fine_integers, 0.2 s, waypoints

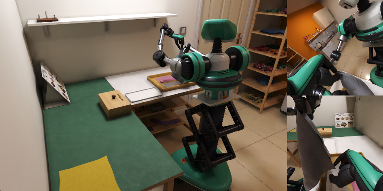R 501 -25 189, -57 22 -79, 34 94 1, 17, tips 15 24 124, 15 70 125, 7 44 74, -10 40 66, -22 39 60. L 459 -6 372, -18 -23 -96, 58 76 -30, 0, tips 15 -37 125, 17 -50 125, 6 -45 63, -11 -43 56, -22 -42 51. Base. Camera -952 1008 815, 80 -37 -47, -42 -91 0
50134,-2526,18920,-4329,-24546,-1597,1721,1503,2438,12398,1515,6963,12514,657,4356,7376,-978,4023,6595,-2177,3950,5956,45946,-566,37217,-9583,-28574,4300,0,1466,-3749,12509,1677,-5013,12519,606,-4503,6317,-1051,-4308,5581,-2194,-4154,5097,0,0,0

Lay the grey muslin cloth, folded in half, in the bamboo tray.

49676,-2410,19081,-4323,-24528,-1602,1704,1501,2452,12398,1497,6992,12489,651,4389,7311,-983,4024,6581,-2162,3951,5962,45949,-571,37219,-9585,-28574,4296,0,1744,-5867,11671,2077,-3166,11669,606,-4511,6317,-1024,-4275,5580,-2147,-4140,5122,-3,-4,-1
